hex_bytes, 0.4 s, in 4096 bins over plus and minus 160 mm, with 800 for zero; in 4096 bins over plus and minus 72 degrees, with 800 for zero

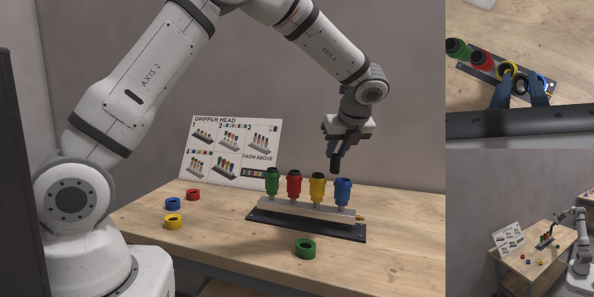R 299 200 778, -4 81 58, 100 0 7, 23. Camera 432, 0 23 97, 100 2 0

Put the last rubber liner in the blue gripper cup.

7D59018887F080380DCEC
